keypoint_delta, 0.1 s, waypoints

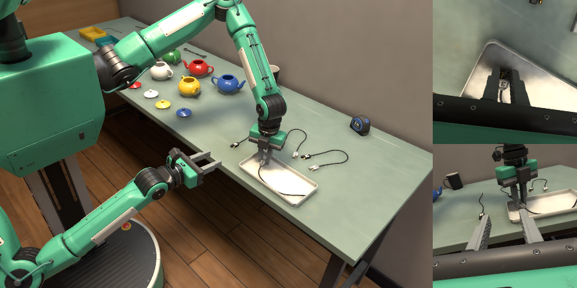R -11 660 750, 78 10 61, 62 0 -79, 45. L 166 737 836, -1 100 0, 88 0 -47, 16. Camera 759, 0 63 78, 100 0 0

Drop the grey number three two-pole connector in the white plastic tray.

R500499500500502500499502500 L500501500486500507515500491
